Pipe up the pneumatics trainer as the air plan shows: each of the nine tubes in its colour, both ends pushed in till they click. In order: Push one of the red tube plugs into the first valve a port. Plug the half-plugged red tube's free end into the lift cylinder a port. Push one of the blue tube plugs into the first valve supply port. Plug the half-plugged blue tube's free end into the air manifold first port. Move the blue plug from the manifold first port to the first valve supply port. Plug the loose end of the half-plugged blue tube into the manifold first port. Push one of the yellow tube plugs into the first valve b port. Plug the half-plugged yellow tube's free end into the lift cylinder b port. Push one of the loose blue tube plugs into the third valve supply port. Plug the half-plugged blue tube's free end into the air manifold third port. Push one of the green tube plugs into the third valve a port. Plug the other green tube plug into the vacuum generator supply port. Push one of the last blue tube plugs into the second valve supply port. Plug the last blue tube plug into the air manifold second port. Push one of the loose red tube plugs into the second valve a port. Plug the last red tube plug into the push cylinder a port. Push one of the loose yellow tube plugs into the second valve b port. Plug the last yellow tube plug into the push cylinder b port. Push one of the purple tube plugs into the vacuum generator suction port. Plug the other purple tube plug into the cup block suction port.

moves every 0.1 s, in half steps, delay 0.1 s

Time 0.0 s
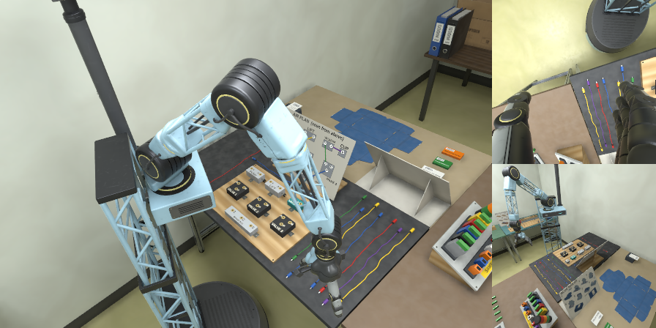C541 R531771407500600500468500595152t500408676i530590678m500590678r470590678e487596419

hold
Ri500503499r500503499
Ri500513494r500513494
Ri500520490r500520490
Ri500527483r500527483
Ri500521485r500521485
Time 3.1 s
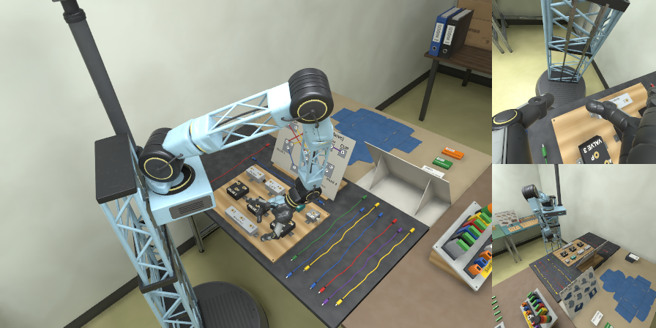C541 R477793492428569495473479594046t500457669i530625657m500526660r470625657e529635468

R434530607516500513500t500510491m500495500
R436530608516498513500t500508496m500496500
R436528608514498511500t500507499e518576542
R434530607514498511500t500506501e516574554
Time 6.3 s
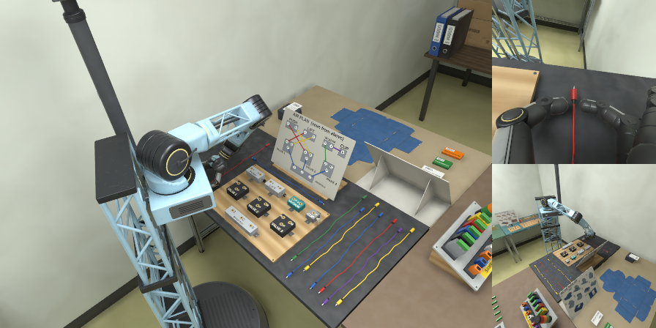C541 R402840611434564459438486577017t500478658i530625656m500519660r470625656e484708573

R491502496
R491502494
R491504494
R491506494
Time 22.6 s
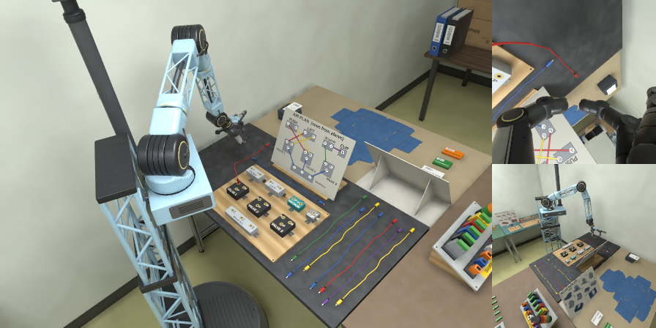C541 R464796660544576548502446584016t500479658i530624657m500519660r470625657e429633592

R505510538537552517500
R510510534537552517500
R510514534537550519500
R512516535537550519500
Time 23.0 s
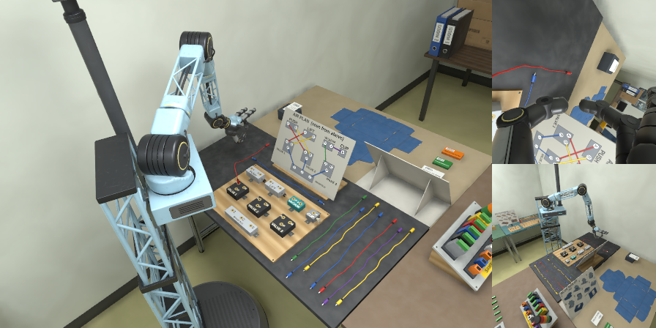C541 R465798667552570549539430559016t500479658i530624657m500519660r470625657e435642594

R512520535539548522500
R510522534541548522500
R512526533540546524500
R510532533540546526500
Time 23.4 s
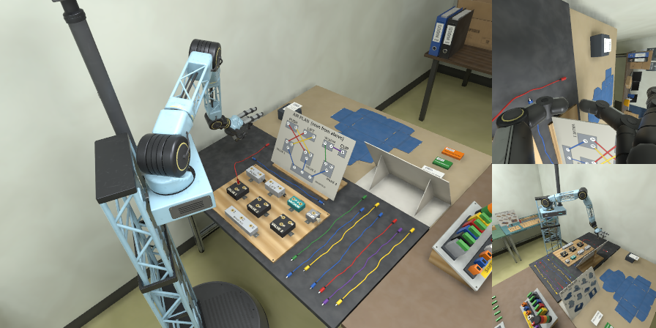C541 R467802674558566548563427525016t500479658i530624657m500519660r470625657e440650595

R512536531542544526500
R512540531542544526500
R515546529541542528500
R519550528541540530500
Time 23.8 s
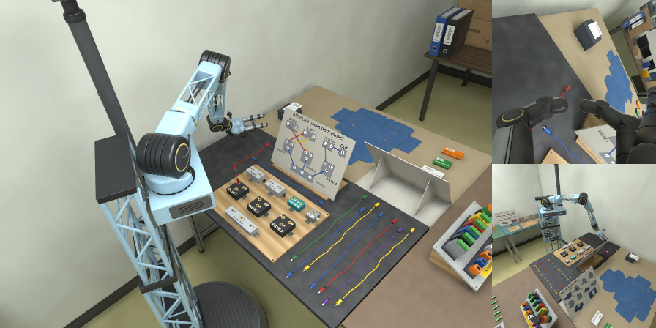C541 R470810681561564547578440481016t500479658i530624657m500519660r470625657e447663595

R526556525543540531500
R535560521541540530500
R544566513537536528500
R550562506530528524500
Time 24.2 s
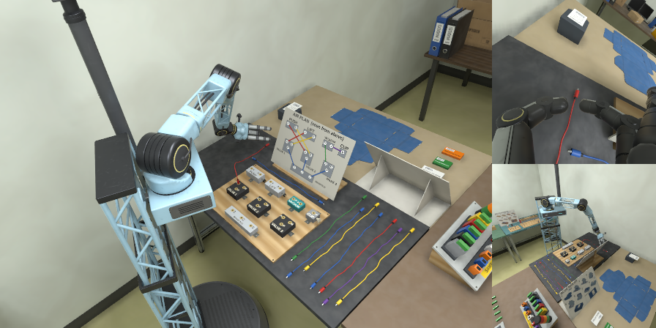C541 R477824686561564547575472440016t500479658i530624657m500519660r470625657e457684593

R547554497521518516500
R542538492513508509500
R528524491507502503500
R517510495
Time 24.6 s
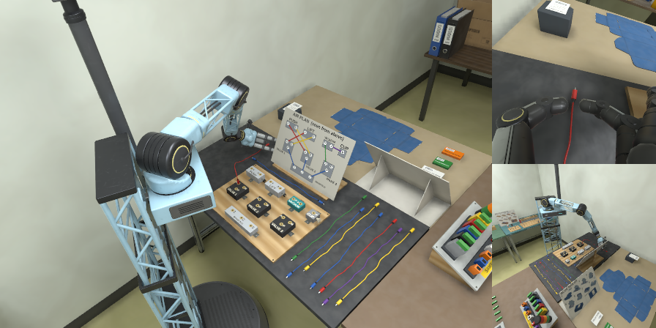C541 R485832685560564548571485431016t500479658i530624657m500519660r470625657e462692590

R505506497
R500502498500500500500
hold
hold
R502500500
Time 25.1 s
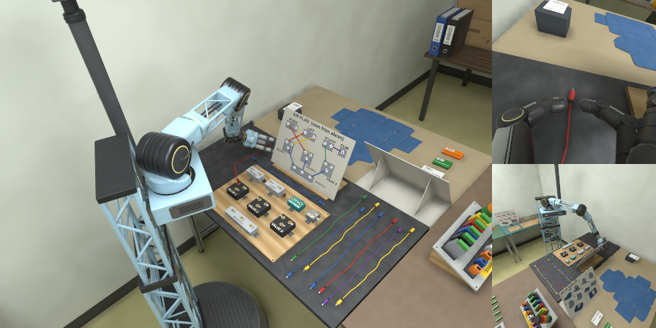C541 R487833685560563548571486431016t500479658i530624657m500519660r470625657e463694589

R504504503
R506506503
R505508505
R507506505
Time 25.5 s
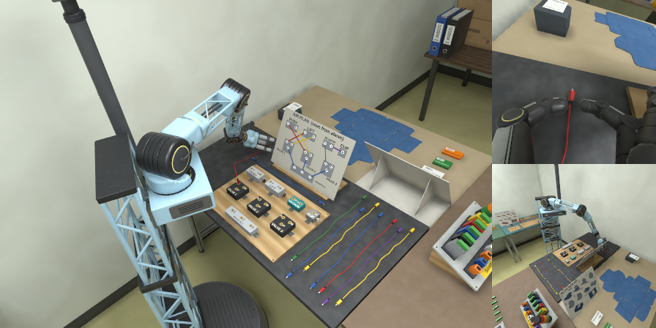C541 R488834686560563548571486431016t500479658i530624657m500519660r470625657e463695589

R505506505
R506506503
R506508503
R506508503
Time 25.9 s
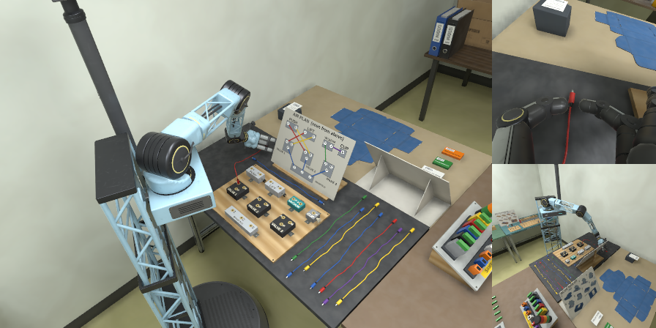C541 R489836687560563548571485431016t500479658i530624657m500519660r470625657e463698589

R506508503
R506508503
R506508503
R505508505
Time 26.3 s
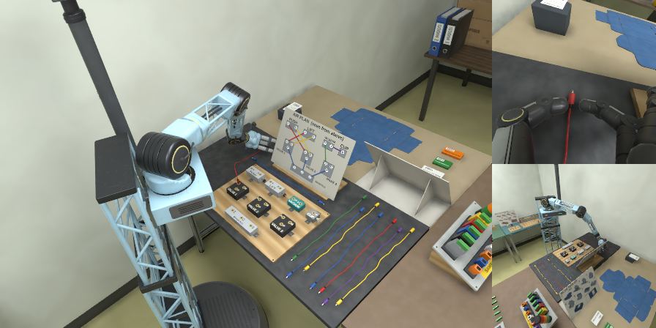C541 R490838687560563548571485431016t500479658i530624657m500519660r470625657e462700588

R504510503
R504510501
R504510501
R504508503
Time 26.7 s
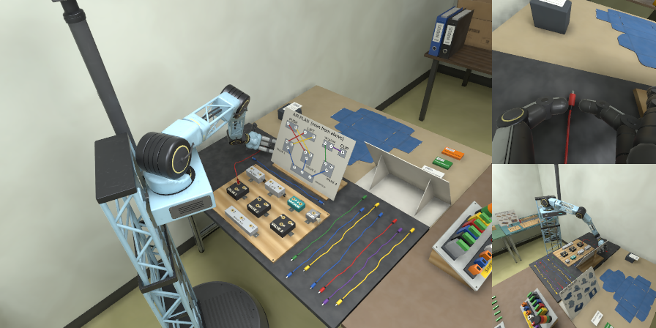C541 R491840688560563548571486431016t500479658i530624657m500519660r470625657e462702588

R502510502
R504508501
R504510501
R504510501
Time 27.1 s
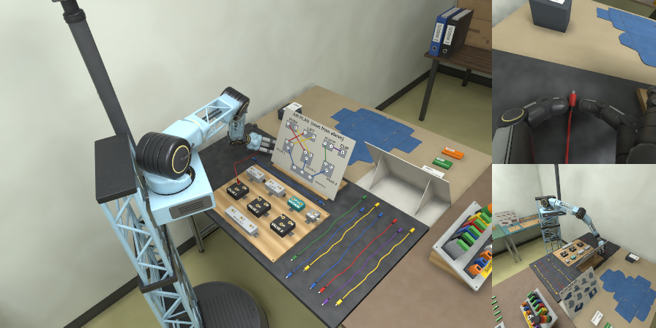C541 R492842689560563548571486431016t500479658i530624657m500519660r470625657e461705588

R500512500
R500510500
R502510500
R502508498
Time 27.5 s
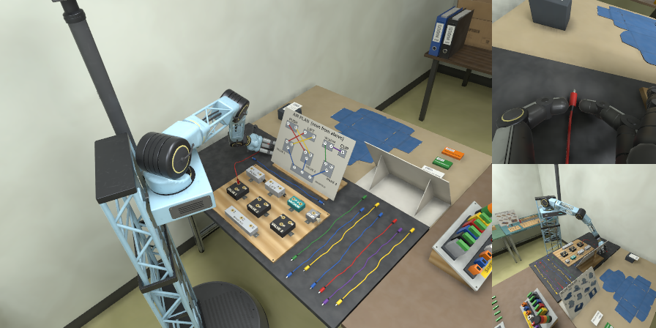C541 R492844689560563549571486431016t500479657i530624657m500519660r470625657e460707588

R500500500
R500500498
hold
R500500498
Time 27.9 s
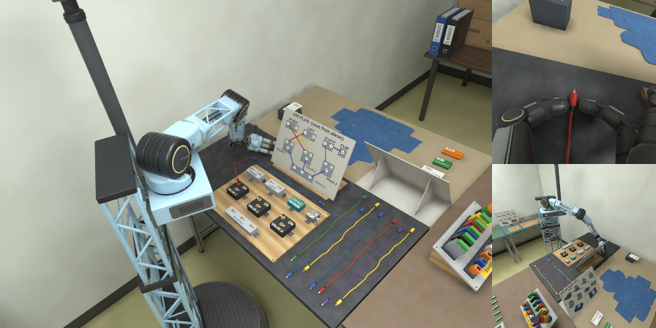C541 R492844689560563549571486431016t500479657i530624657m500519660r470625657e461707588

Rt500500501
hold
Rt500501501m500499500
R502500498498500500500t500504500m500495500
Rt500505500
Rm500495500
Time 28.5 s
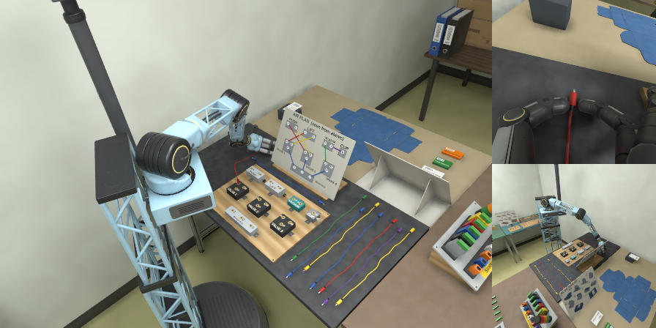C541 R492844689560564548571485431011t500481658i530624657m500516660r470625657e461707588

Rt500504500m500495500
Rt500504500m500495500
Rt500500499m500497498
Rt500505496i500496504m500490493r500495504
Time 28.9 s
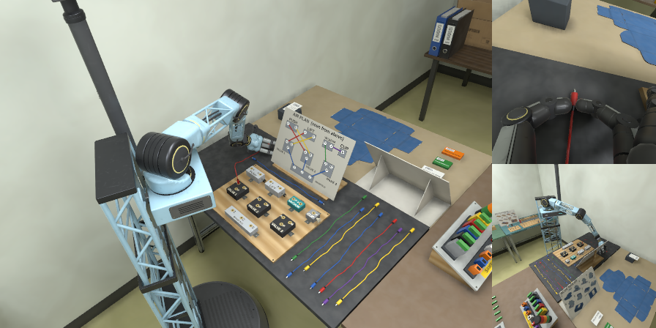C541 R492844689560564548571485431005t500484659i530624657m500513661r470625657e461707588

Rt500509494i500493506m500483489r500493506
Rt500507495i500493506m500487492r500493506
R498498500t500505497i500492506m500491495r500492506
R493494503t500506496i500492506m500489493r500492506
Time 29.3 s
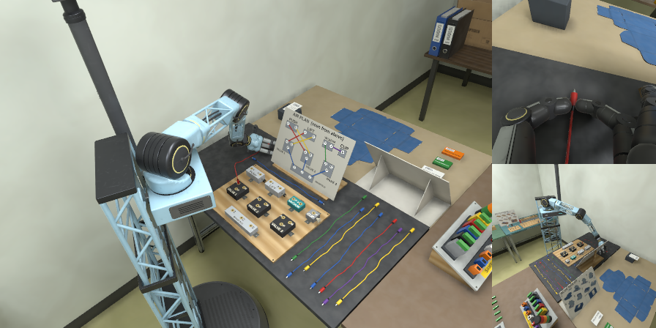C541 R492844689560564548571485431005t500484658i530617664m500512660r470619662e460707588

R486488508t500507495i500492506m500487492r500492506
R471478515500498500500t500509495i500492505m500485491r500492505
R460464519496496499500t500508495i500492505r500492505
R458442504485486495500t500505497i500492505m500490494r500492505
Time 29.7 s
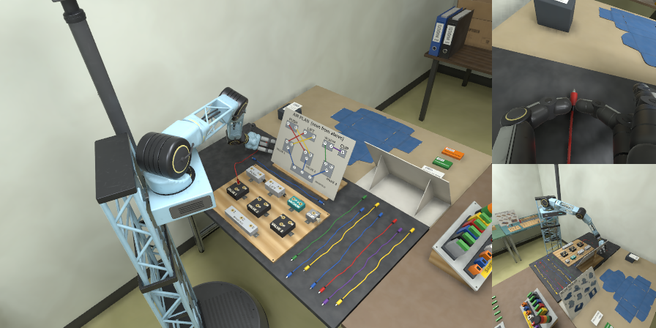C541 R487841691560564548571485432005t500484658i530608670m500512660r470610668e459705589

R465422481470474488500i500492504m500491495r500492505
R482410456459470482500m500490494r500492505
R494408436454472477500t500507496m500487493r500493504
R503416421448472474500t500508495i500496502m500485491
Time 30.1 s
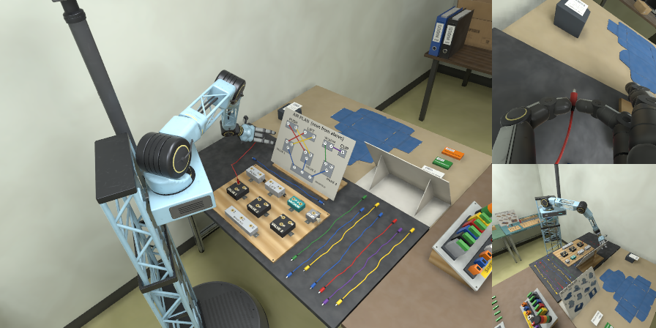C541 R481823683559568543579460454005t500484658i530598675m500512660r470600675e459679592

R509428410444472473500t500510494m500483489r500498501
R511444402439474478500t500511493m500481488r500499500
R512460398436474482500t500512493m500480487r500499500
R514474395436474485500i500499500r500499500
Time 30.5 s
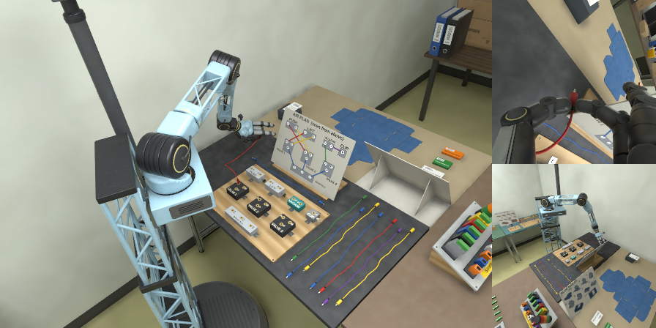C541 R483811666563572530577438487005t500484658i530595676m500512660r470597676e457663592

R515486391434474491500r500498501
R516494387433472497500
R516498385435470502500
R519500383436470506500
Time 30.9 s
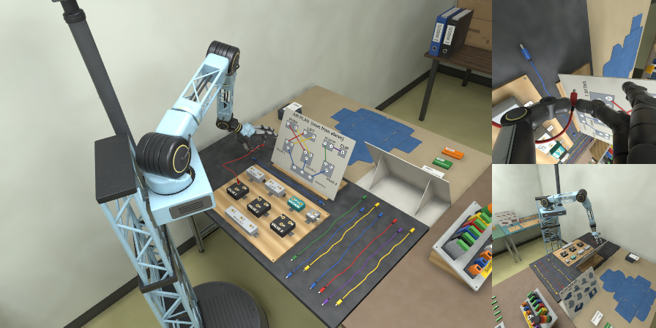C541 R486809640563578507570440537005t500484658i530594676m500512660r470595676e459651589

R518504385436472506500
R518510385435472508500t500513492m500479487
R518516387433472507500
R517528393435476510500
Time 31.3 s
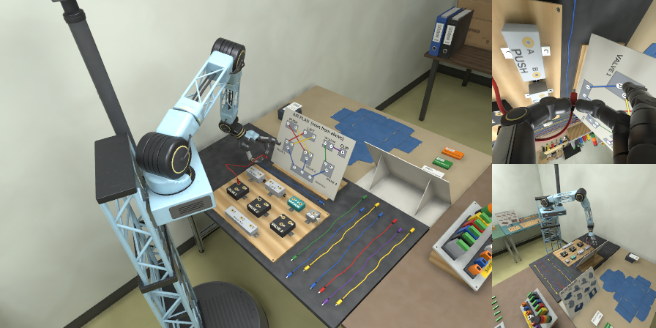C541 R490810617560578485560468573005t500484658i530595676m500512660r470595676e465650586

R517540399439480511500
R514552419451486511500
R511554443468492508500
R506546469481498504500
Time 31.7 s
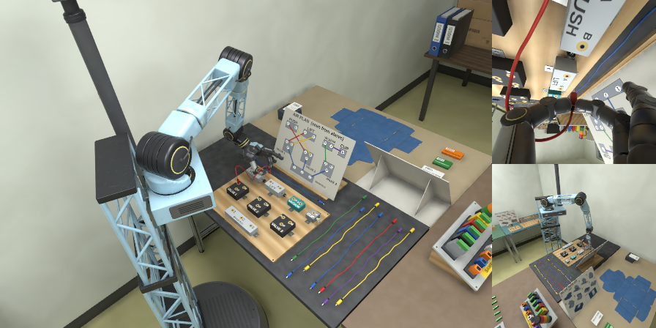C541 R493819601558574466553498585005t500484658i530595676m500512661r470595676e470658585

R501534486491500502500r500499500
R499518496t500510495i500499501m500484491r500498500
R500506498500500500500t500507496i500498501m500489494r500498501
Ri500499500
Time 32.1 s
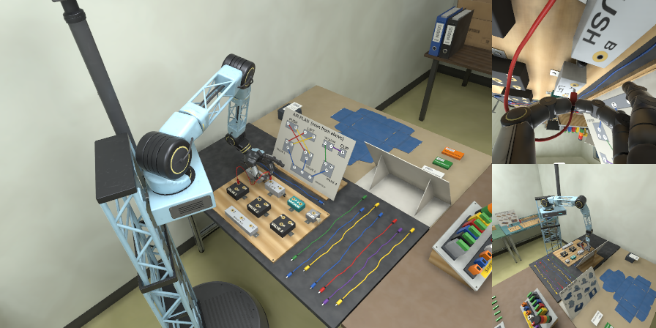C541 R493825598557573462552504585005t500484658i530593677m500512661r470593677e471667586

Rt500507496r500501500
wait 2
R500500500
R500502500500500502500
R500502500499500504500
R500502500499500504500
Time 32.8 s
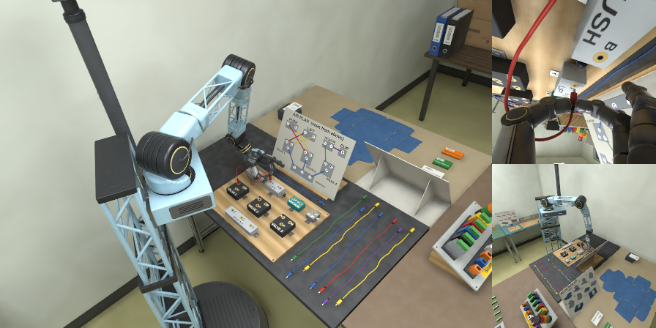C541 R493825598556573462552504585005t500484658i530593676m500512661r470594677e471667586

R500502500
R498506500
R500510500
R500512498
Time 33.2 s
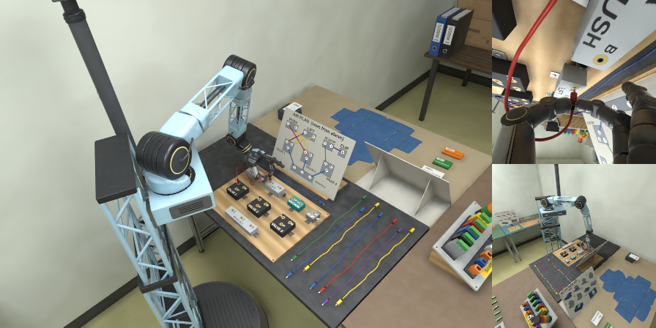C541 R493826598555574462552505585005t500484658i530593676m500512661r470594677e472667585

R500508498
R500506500i500501500r500501499
R500506500t500509495m500486492
R500506498t500510495m500484491
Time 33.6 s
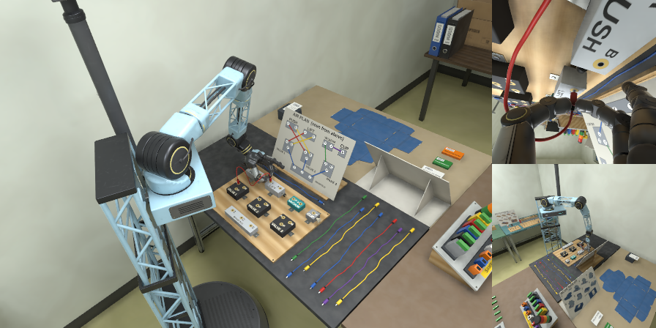C541 R493827598555574462552505585005t500484658i530594676m500512661r470594677e472669585

R500506498t500511494m500482490
R500508498t500513493m500480488
R500510500t500514492m500479486
R500512500m500478486
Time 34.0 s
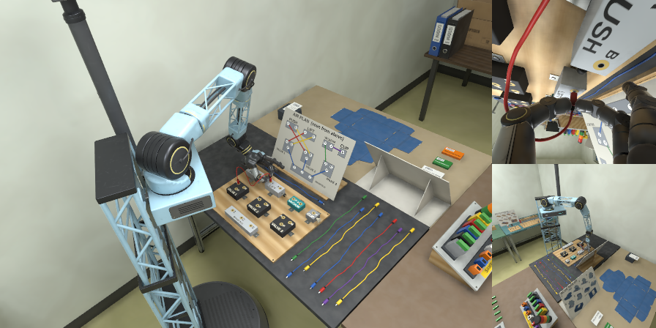C541 R493828598555574462552505585005t500484658i530594676m500512661r470595676e472670585

R500512498
hold
hold
hold
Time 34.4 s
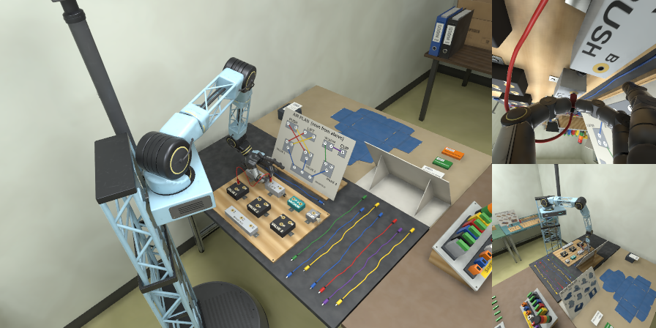C541 R493829598555574462552505585005t500484659i530594676m500512660r470595676e472670585

hold
R500504498i500501499m500479487r500501500
R500500498t500509494i500510495m500487492r500510495
R500498498t500502498i500517491m500498498r500517491
Rt500497500i500523486m500505500r500525484
R502498498i500519487m500506500
